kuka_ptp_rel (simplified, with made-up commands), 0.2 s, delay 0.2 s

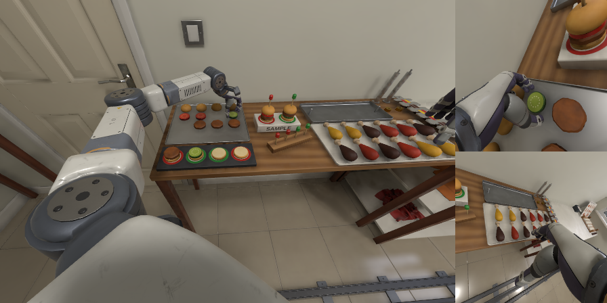R joints 98 34 -66 93 -114 96 -128, 613 -147 264, 0 0 -100, 100 0 0, 96, tips 15 -12 123, 21 106 124, 4 106 125, -13 107 122, -28 104 102. L joints 79 60 -80 70 79 -53 8, 677 451 29, 0 0 -100, -100 6 0, 62, tips 15 -8 124, 23 -85 125, 7 -85 125, -10 -41 66, -21 -39 59. Torso joints 623. Base. Head 38 47. Camera 113 48 474, 54 42 -73, 61 -79 0

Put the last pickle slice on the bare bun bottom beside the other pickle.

L: PTP_REL {A1 -0.11, A2 -0.07, A3 0.01, A4 -0.19, A5 0.07, A6 0.12, A7 -0.15}
L: GRIP(48.1)
L: SET_thumb({thumb_x 0.0, thumb_y -1.3, thumb_z 0.0})
L: SET_index({index_x 0.0, index_y 3.2, index_z 0.0})
L: SET_middle({middle_x 0.0, middle_y 3.1, middle_z 0.0})
